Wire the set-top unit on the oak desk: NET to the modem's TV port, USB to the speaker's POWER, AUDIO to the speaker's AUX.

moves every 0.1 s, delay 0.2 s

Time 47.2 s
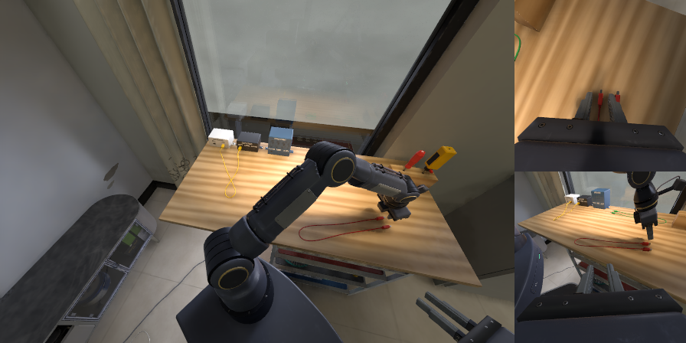C548 R607635264466547582592500538024e591541195 L638661336539591512513508401029e545572323

hold
L498502500
L497505500
L496511499
L496516499
L496517499
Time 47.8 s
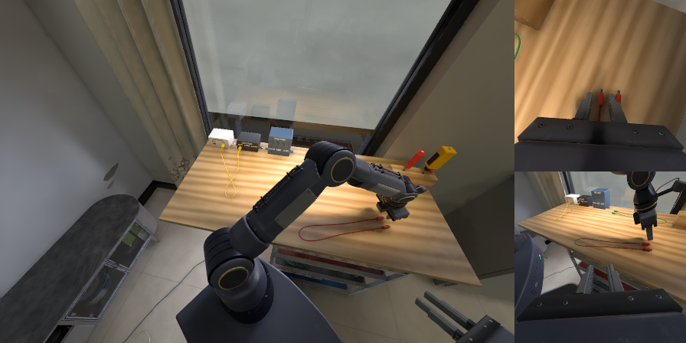C548 R607635264466547582592500538024e591541195 L637664336539591512513507401029e545573323

L497516500
L498513500
L499509500
L499505500
L499502500
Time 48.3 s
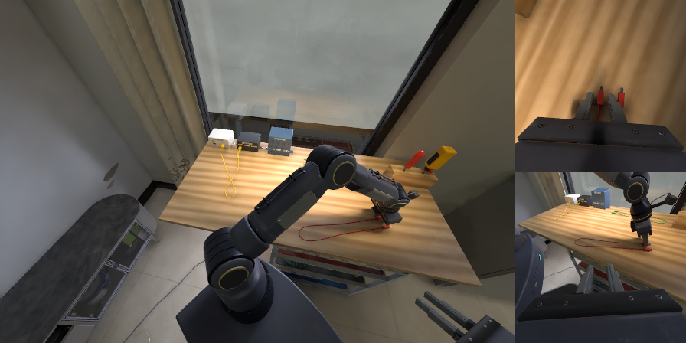C548 R607635264466547582592500538024e591541195 L636672336539592512513507401029e547576324

hold
hold
L499499500500500500471
hold
hold
hold
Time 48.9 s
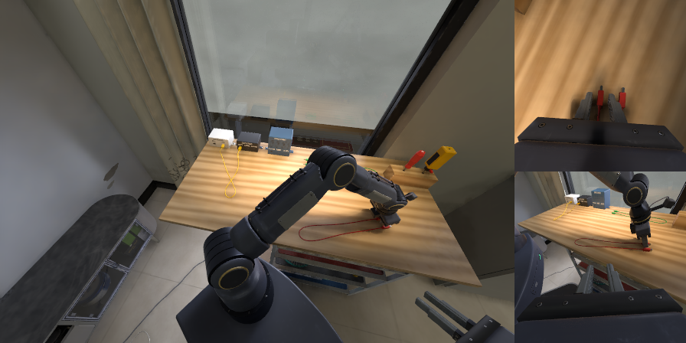C548 R607635264466547582592500538024e591541195 L636673336539591512513508401028e548577324

hold
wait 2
L499495500
L499491500
L499487499
L499487499
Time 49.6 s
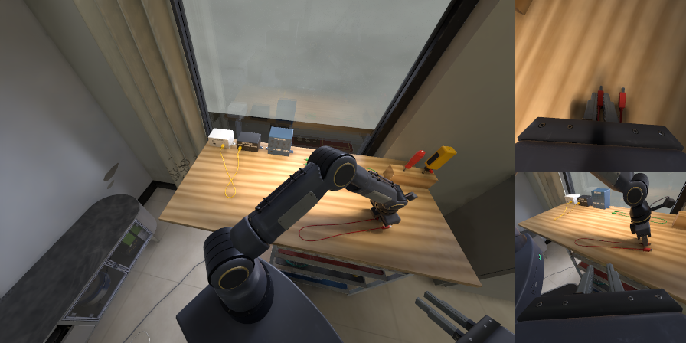C548 R607635264466547582592500538024e591541195 L636671336539591512513508401010e547576324

L499491500
hold
hold
hold
R497500504 L498496500
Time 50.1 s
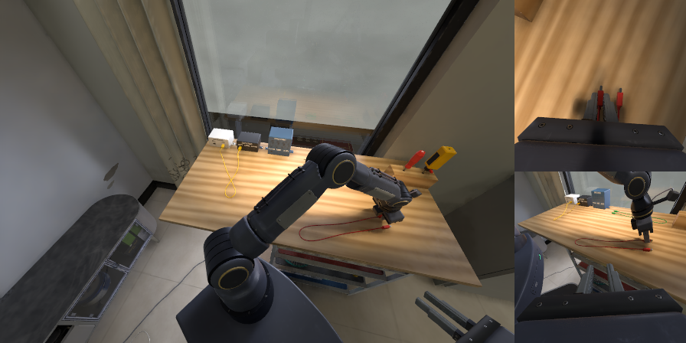C548 R607635264466547582592500538024e591541195 L637668336539591512513507401010e546574323

R495501508 L495492501500501500500
R490502516500498500500 L488488502500502499500
R485503524500495501500 L479485504499504498500
R479503535500492501500 L466483506497507497500
R475504545500489501500 L454483509496510496500
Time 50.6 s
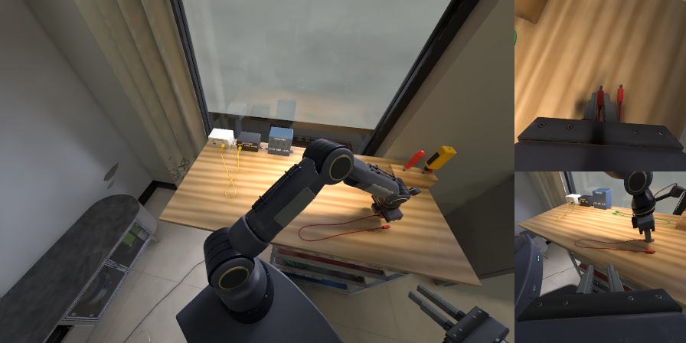C548 R603636270463547580591500542024e593542198 L632663337540591511510507401010e541569326

R471505551501487501500 L445485511496512495500
R469505553502487501500 L442487511496513495500
R468505555502486501500 L439488511497514494500
R469504555502486501500 L439489510497513493500
R469505554502486502500 L439491510496513493500
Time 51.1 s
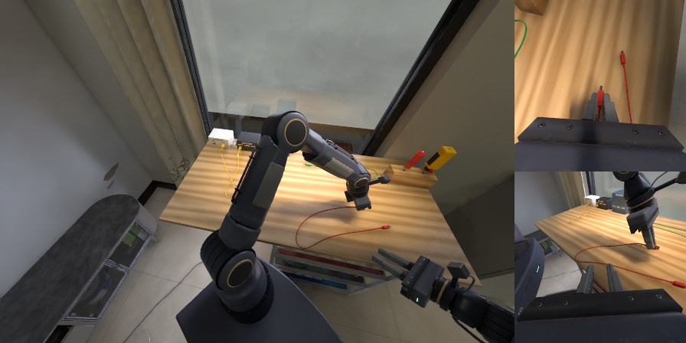C548 R589639297444544570579502562024e605549214 L605656343549587496489501401010e512560342

R468505554502487502500 L438491511496513493500
R468506553503487502500 L438492511497513493500e422519517
R468505551503487502500 L439493510497512492500
R467506552503486503500 L440494510497512492500
R466507550503487503500 L444494509497511492500
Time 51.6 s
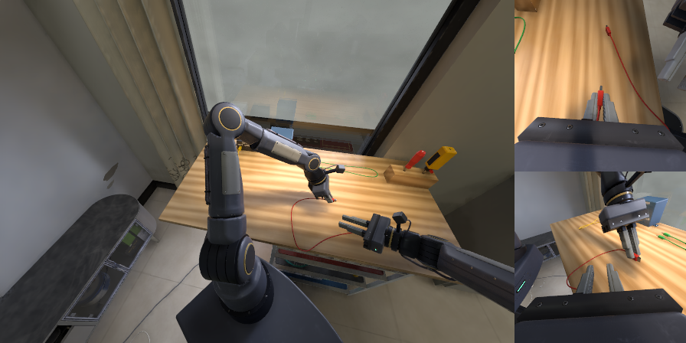C548 R573642325427539555561502579024e610561240 L573651348557580479467499406010e472565351

R470508542503490503500 L454496506498509494500
R475506533502493502500 L464498504499507495500
R483504521 L474499502499504497500
R490503512501499500500 L482500501
R489503508 L490500499
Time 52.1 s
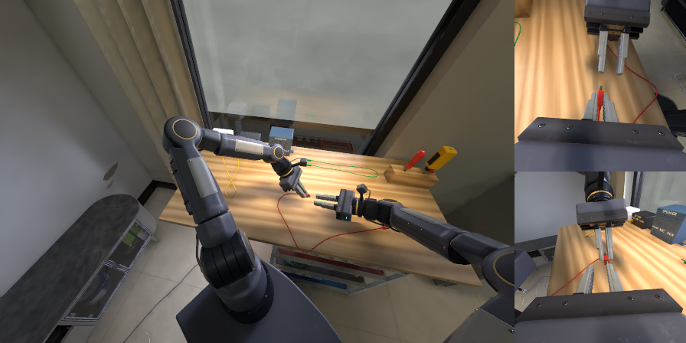C548 R559646346417535543546501589024e606575260 L551650352561573469454500411010e448573348

R486505507 L496501499
R485506506
R487504505
R491503503
R494501502500501500476
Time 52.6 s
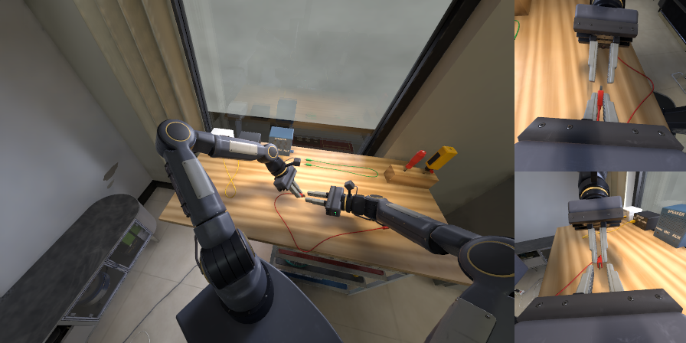C548 R553649350417534543546500589024e603578265 L548650353561573468454500411010e446573347

hold
R499499499
hold
hold
L499499498
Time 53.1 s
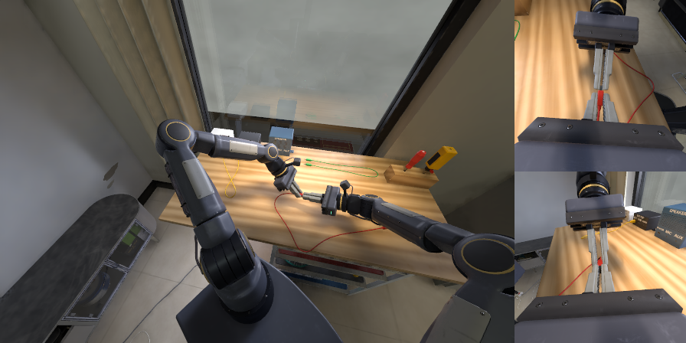C548 R551649351417534544547501588003e603578266 L548650353561573468454500411010e446573347

L499499498500501500519
hold
hold
L500499498500500500500
hold
hold
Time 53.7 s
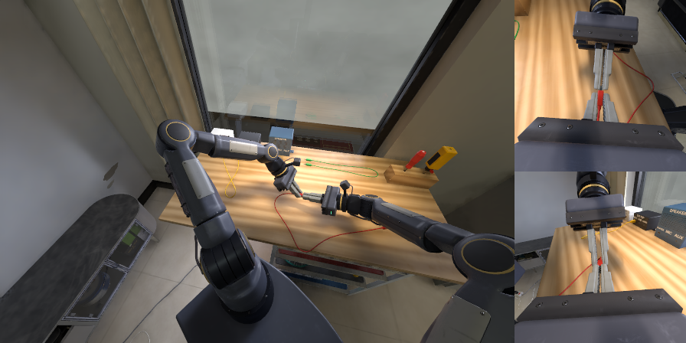C548 R551649351417534544547501588003e603578266 L548650352561573468454500411020e446573347

R499499499498501501500
R499499499482507509500
R500499499465514518500 L500500499500500499500
R500499499457517522500
R500500499456518522500 L501500498499500499500
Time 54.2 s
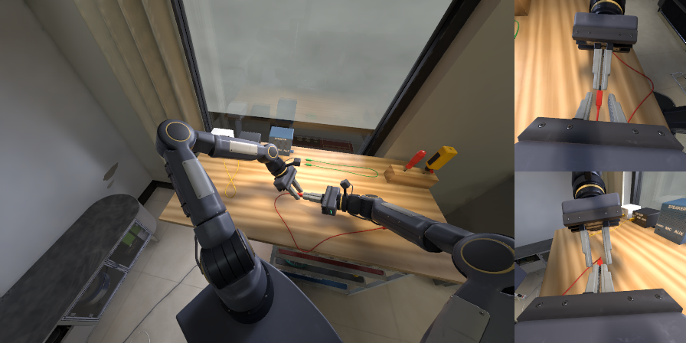C548 R551649351417535543553529579003e601577267 L548650353561572468454500411029e446573347

R500500499456519522500 L501500498
R500499499455519523500 L501501498500500499500
R500499498455518523500 L501500499500500499500
R500500498459517521500 L500500499500500499471
R500500499473511514500
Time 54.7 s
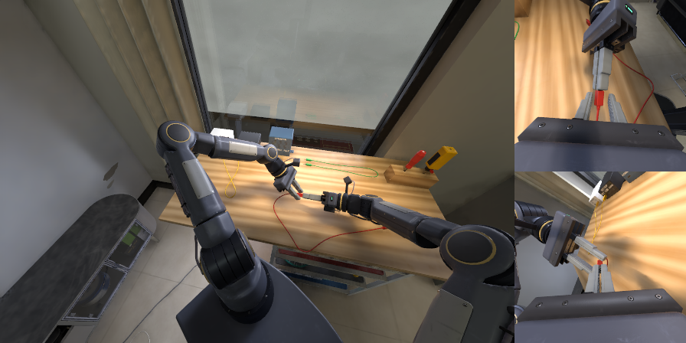C548 R551649351417534544546587519003e596575269 L549651352562571467454500411029e446575348

R500499499489504505500
hold
hold
hold
R500499499501501500521
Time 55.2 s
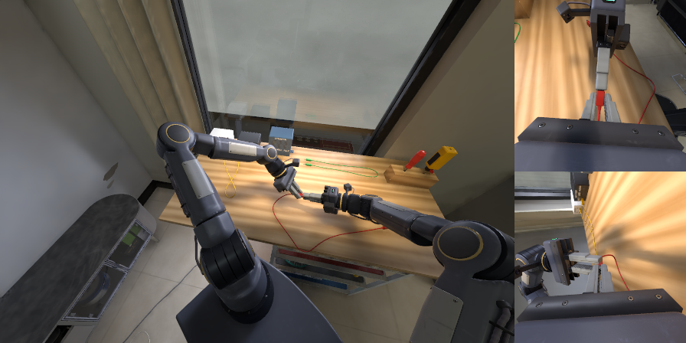C548 R551649351417535543531594484003e594574270 L549651353563570467454500411014e445575348

hold
hold
L500499498
hold
R500499499
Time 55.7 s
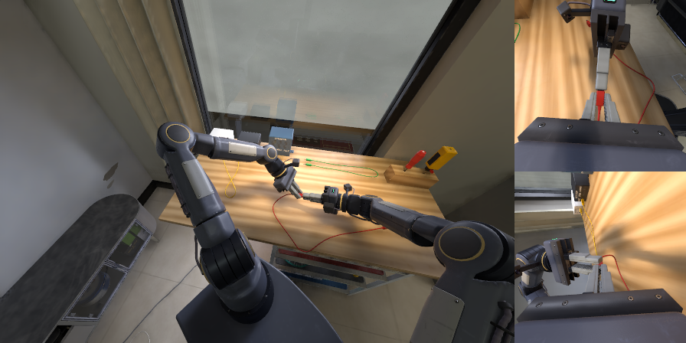C548 R551649351417534544530594484021e594574270 L549651352563571467454500411014e445575348

hold
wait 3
R501499497 L501499498
hold
L501499498
hold
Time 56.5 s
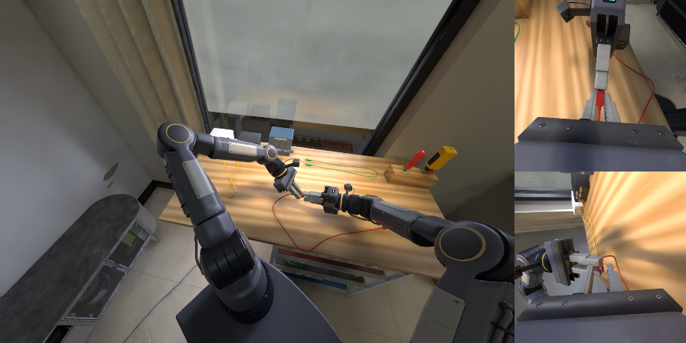C548 R552649351417534544530594484024e595574269 L549651352563571467454500411014e445575348

hold
R506497496 L498500499
R511495493e501496497 L497500501
R512494492 L496499503
R511494493502499499500 L496498506500499501500
R514493492509496495500 L492498511499496503500
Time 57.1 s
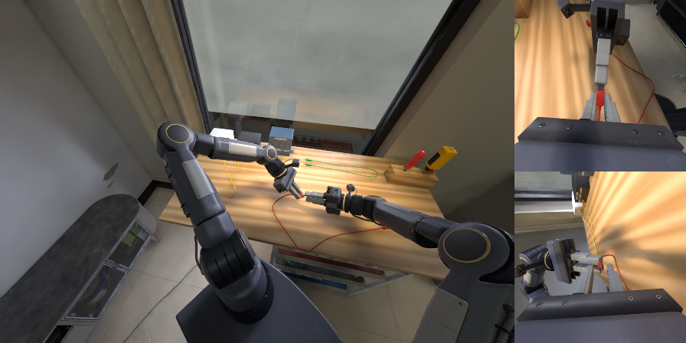C548 R554648349417534544530594484024e595572268 L548651353563571467454500411014e445576348

R517492490518493491500 L487499518498492505500
R518492490525490488500 L479500527497486509500
R517492490529488486500 L473501534496481512500
R517492490531487484500 L468502539496477514500
R517492490531487484500 L465503540497475514500
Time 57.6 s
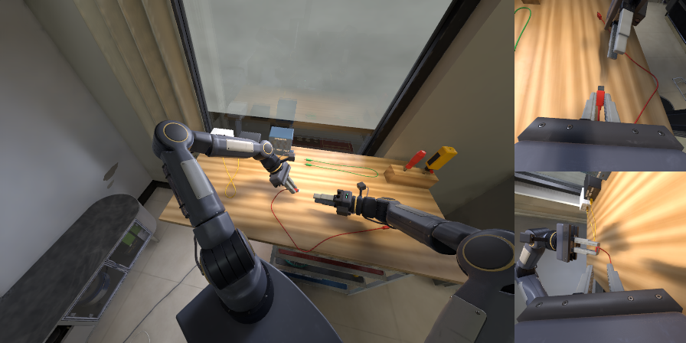C548 R562645345417534544544589514024e600571263 L541651363560576474468493405014e445569344

R517492490531487484500 L464504541498473513500
R516492490531487484500 L464505541498472512500
R517492491531487484500 L464506541498472511500
R516492491531487485500 L464506542499471510500e509494500
R515493491529488486500 L464506541501471509500e508496502
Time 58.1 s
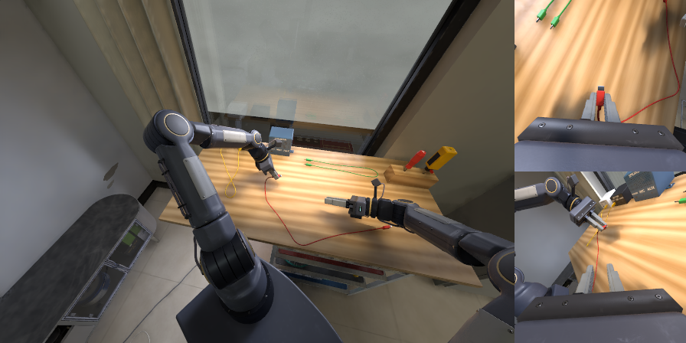C548 R571641340417535544556549567024e606570256 L523654386548588496518485403014e450560339

R513493492525489488500 L464507542502471508500
R510494493518492491500 L464508542502470507500
R506497495511496495500 L466509541503471505500
L466510542504470504500
R501499498501499499500 L468511542505470503500
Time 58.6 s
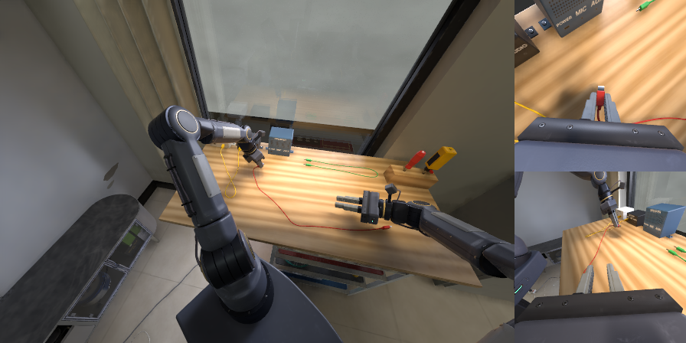C548 R578638337417534543547503588024e611570251 L504659408531593518567492426014e455560342

R500499499 L471511541506472502500
R500499499500500500500 L475511538506474501500
L481511532505479500500
L488510527504485500500
L494508520503492500500
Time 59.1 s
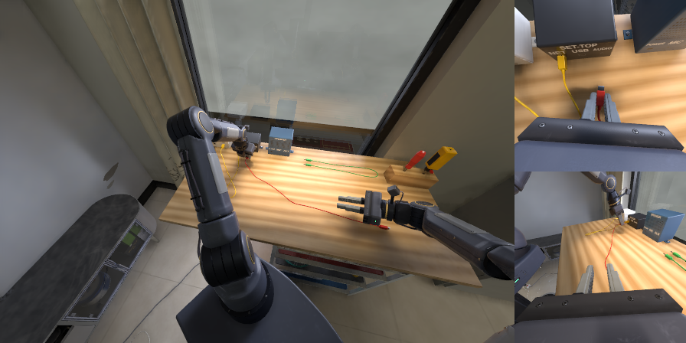C548 R579638337417535543546500589024e611570251 L489665431514592538595499468014e463565349

L498505514
L500502509
L501500504
L501499501
hold
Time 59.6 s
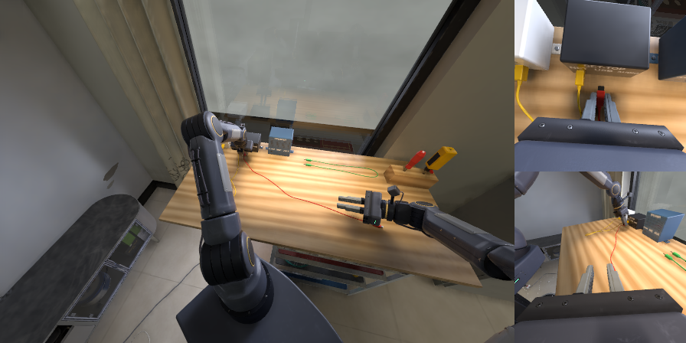C548 R579638337417535544546500589024e611570250 L487669440510590541598500478014e465570353

hold
L501499502
L502498505
L503498507
L503499506
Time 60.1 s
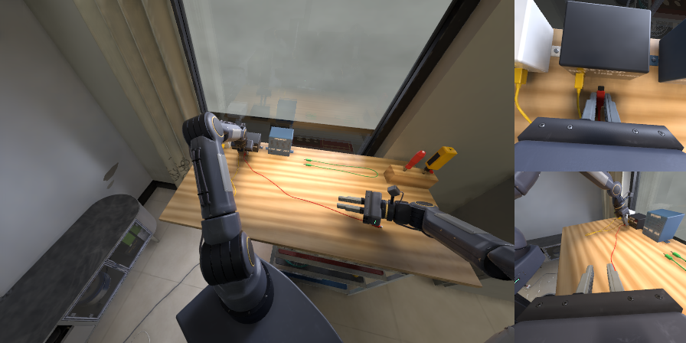C548 R579638337417535544546500589024e611570250 L488669441510590542598500478014e465571354

L502499505
L501498504
L501498503
L501499503
L501499503
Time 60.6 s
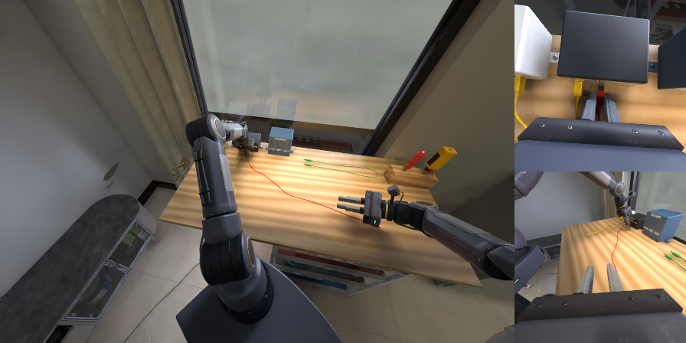C548 R579638337417535544546500589024e611570250 L489669444510590542598500478014e466574355

L501498503
L501499504
L501499505
L501499506
L502499508
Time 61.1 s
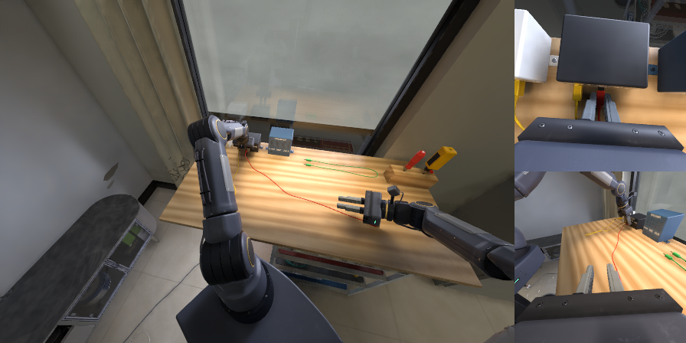C548 R579638337417535544546500589024e611570251 L489669446510591541597500478014e467575357

L502499509
L502499510502499500500
L502499508
hold
hold
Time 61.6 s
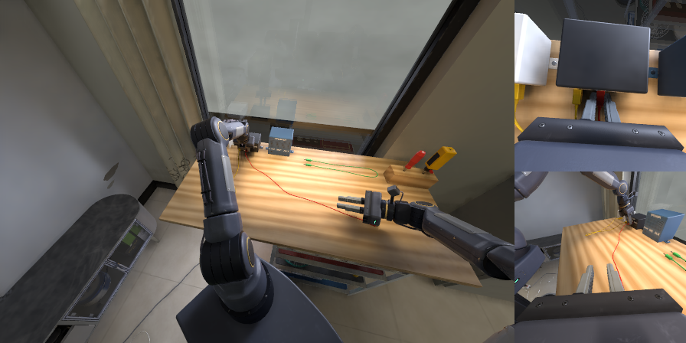C548 R579638337417535544546500589024e611571251 L489669448509591540598500478014e468577358

L501499504
L500499501
L500499499
L500499498
hold
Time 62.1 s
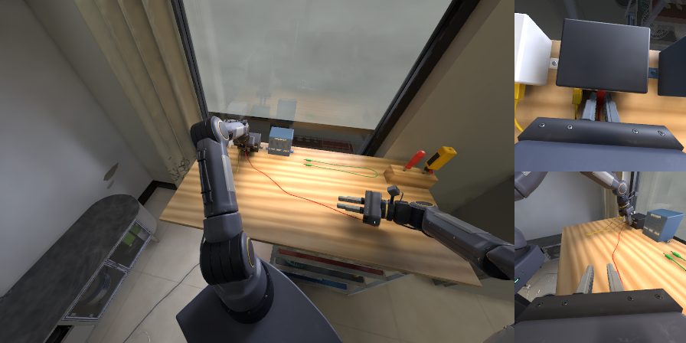C548 R579638337417535543546500589024e611571251 L489669447509591541598500479014e468576357

hold
L500499498500500500515
hold
hold
hold
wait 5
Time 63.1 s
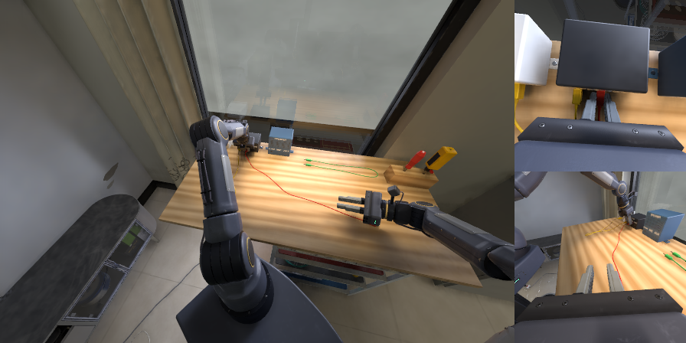C548 R579638337417535544546500589024e611570250 L489669447509590542598500479018e468575357

L500498499
L500498499e496503500
R500499497 L500495498e496501499
R501499493 L499492497e498497497
R504499487500502500500 L499486494e499491495
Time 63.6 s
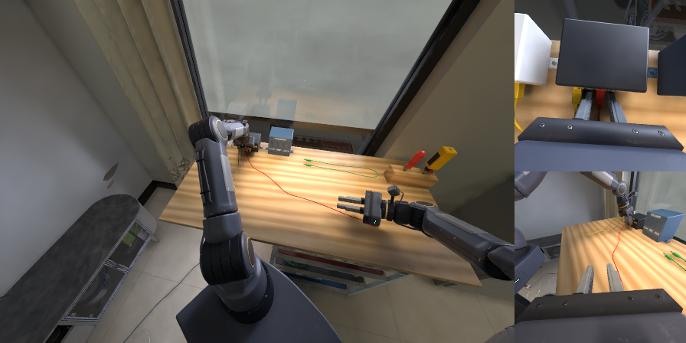C548 R579638336417535543546500589024e611570250 L489668447509591542598500479029e466575356

R508499480499504499500 L499484490
R512498470499507498500 L499485489
R516498461498510497500 L502489488500501500500
R520498453497514497500 L512489480500503500500
R521497448497515497500 L523487471500505501500
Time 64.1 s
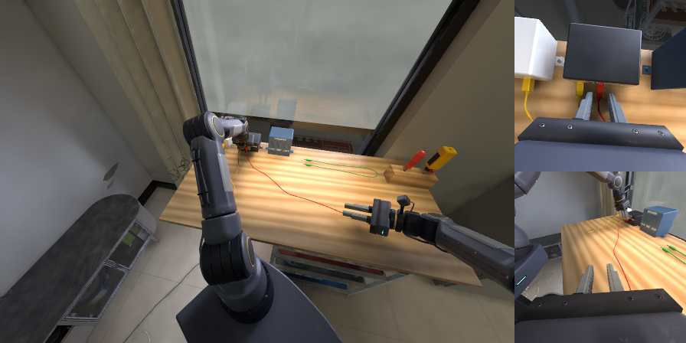C548 R584638322424538553557501582024e612563239 L490661442509590542597500478029e465569352

R522497445497515497500 L535488463499509501500
R522498446497515498500 L543490459498512502500
R522498445498516498500 L548492457498513502500
R522498445498516498500 L549492458498513502500
R523497444498516498500 L551494458498513502500
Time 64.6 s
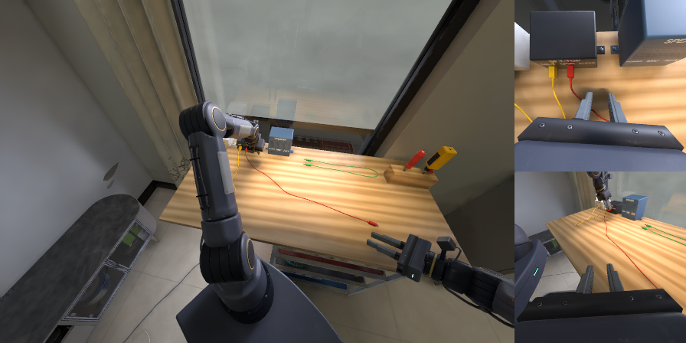C548 R595637293444544571579501561024e606549214 L510656422514592538592502460029e470557345

R522497447498515498500 L550495459499513501500
R520498452499513499500 L551496460499513501500
R516498459499511499500 L551496461499513501500e515495496
R513498469499507499500 L551497461499513501500
R509498477500504500500 L551498460499513501500
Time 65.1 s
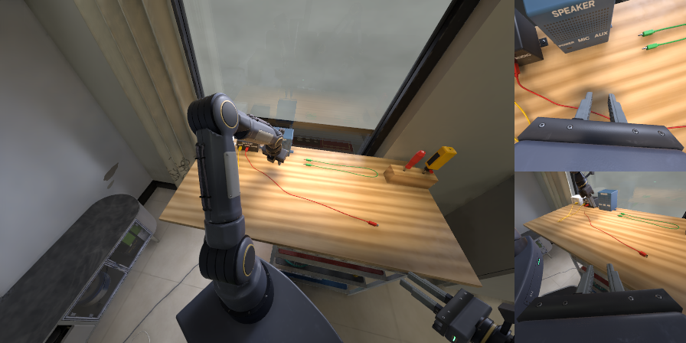C548 R606635269465547581592500540024e594542197 L537654401520593532579504439029e479551340

R505499485 L551498461499513501500
R502500491500500500500 L552499461500513500500
L552499461500513500500
L553499462500514500500
L552499463500514500500
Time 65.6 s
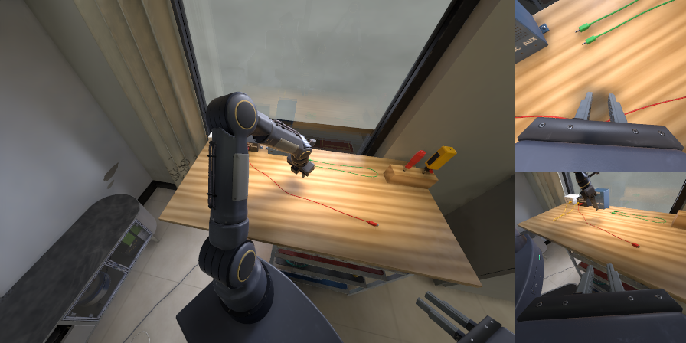C548 R608635263467547582593500538024e591541195 L564654380526593526562505422029e491550339

L552500462500513500500e528509503
L552500462500513499500
L551501462500513499500
L552500463501513499500
L552501463501513499500
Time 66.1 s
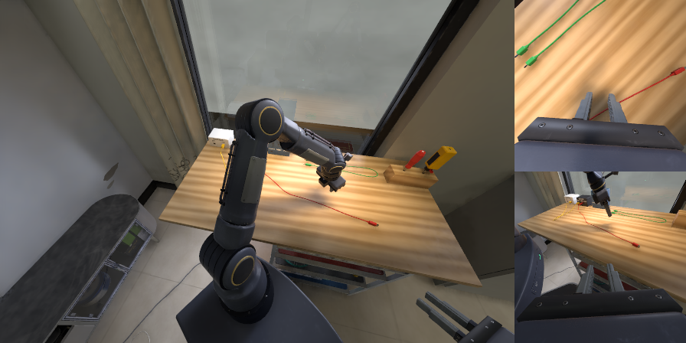C548 R607635263466547582593500538024e591541195 L589654361531593520544504410029e507555339

L553502462501514499500
L551503464501513499500
L552503463502513498500
L551504463502513498500e537523492
L548505465501511498500
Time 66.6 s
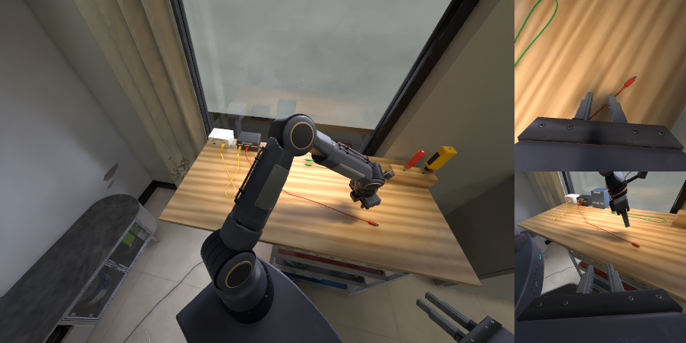C548 R607635263466547582593500538024e591541195 L619656339537592513518507402029e527563335

L542506471501508499500
R499499500 L533507477501505499500
L523507484
L512506491500501499500
L505504496
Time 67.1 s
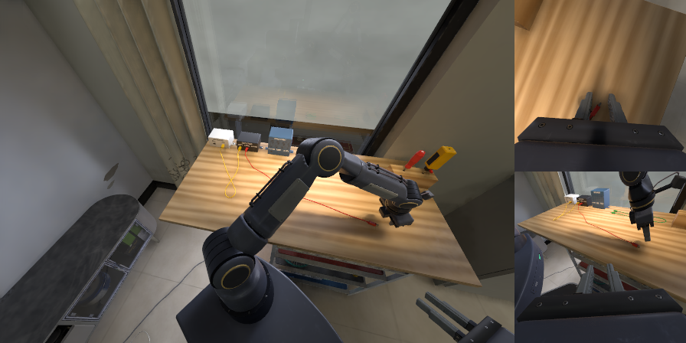C548 R607635263466547582593500538024e591541195 L637660327539592510508508401029e543574329

L501502499
hold
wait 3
L498499500
R498499501 L498499501
L498499501
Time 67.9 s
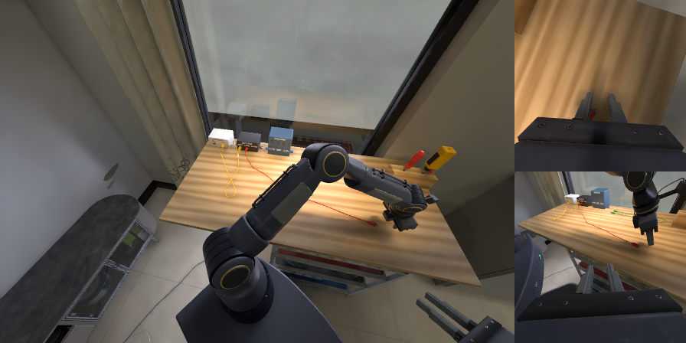C548 R607635263466547582593500538024e591541195 L639661326539591510508507401029e544576328

hold
hold
R499499502 L497498500500501500500
R501499505500499500500 L495496501501504500500
R504500510500497500500 L490494503501510501500
R507500516500495500500 L485493505502516502500
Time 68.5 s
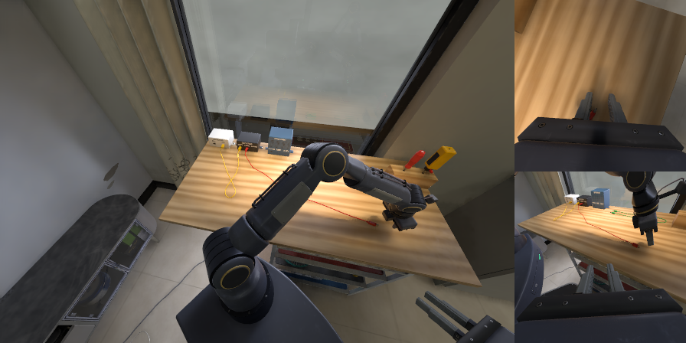C548 R608635264466547581592500538024e592541195 L638661326539591509505508400029e543575329

R512499525501491500500 L479494507503522502500
R516498532501487501500 L476496507503526502500
R520499539501484502500 L478501506503524502500
R522499545502482502500 L482504505503520501500
R523499546503482502500 L489506502502513501500
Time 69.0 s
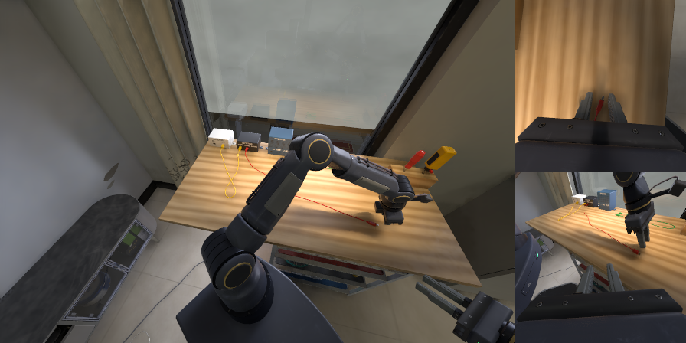C548 R614635276453546575585501553024e604549205 L629659329538592500470512405029e534574339

R523498545503482502500 L495505501500506500500
R524498545503482503500 L498503499
R523498542503483503500 L499500499500500500500
R521498538504485503500
R518498534504487502500
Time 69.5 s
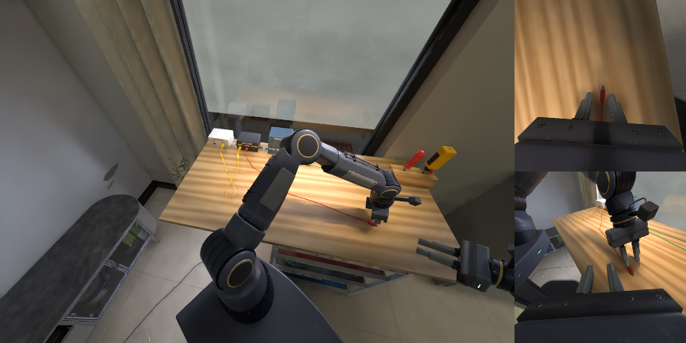C548 R627635300427540556562502578024e621570227 L625661330537593496456514412029e531576341

R514499527503491502500
R511499521502495501500
R507498513501498501500
R504498508
hold
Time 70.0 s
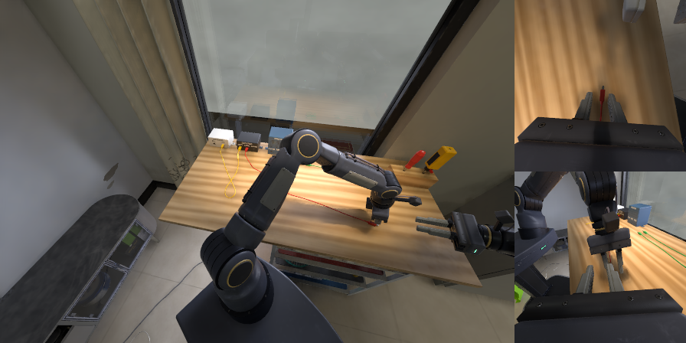C548 R636635315417535543546501589024e625593243 L625661330537593496456514411029e531576341

hold
hold
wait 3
R499499499 L499500499
hold
hold
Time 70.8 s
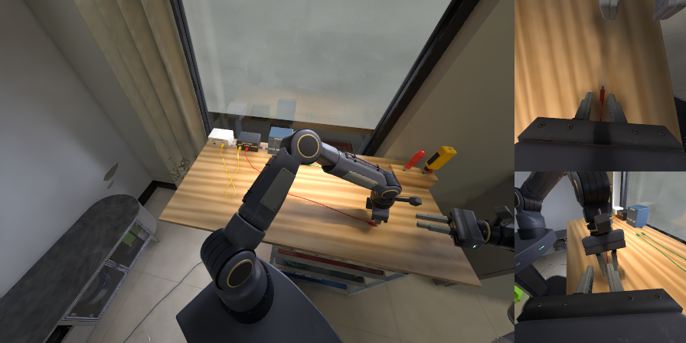C548 R637635316417534544547501589024e625594244 L625661330537593496456514411029e531576341

L499499500
hold
L499501500
L499504500
L499509499500499500500
L500514499500498500500e505511502
L500517499
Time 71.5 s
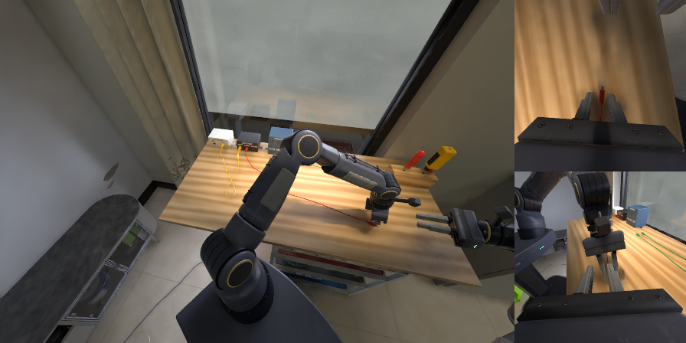C548 R637635316417534544547501589024e625594244 L625663330537593496456514411029e532577341

L499517500500499500500
L499514500500499500500
L499510500
L499506500
L499503500
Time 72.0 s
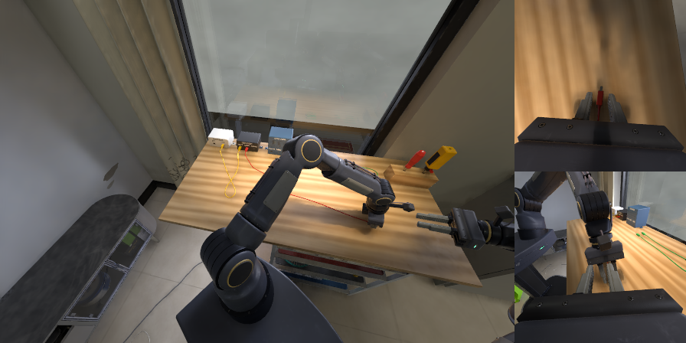C548 R637634316417534544547501589024e625594244 L625671330537593497458514410029e534581342

L499501500
L499500500
L499500500500500500471
hold
hold
hold
